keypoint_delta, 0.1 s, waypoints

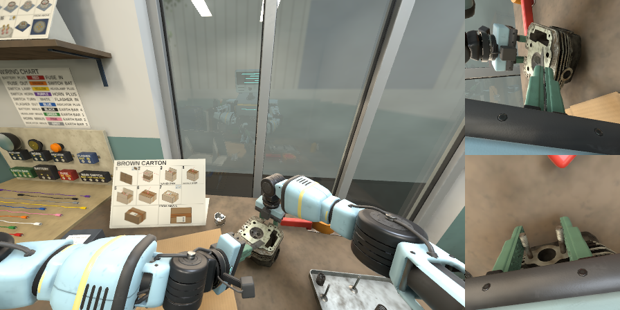R 148 531 482, -1 100 1, 76 1 -65, 47. L 41 421 298, 59 51 63, -34 86 -38, 1. Base. Head -7 23. Camera 570, 0 39 92, 100 0 0

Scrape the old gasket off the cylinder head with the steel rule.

R501500500507500494493499508 L561508576502498500499506497 B500500500 E501500
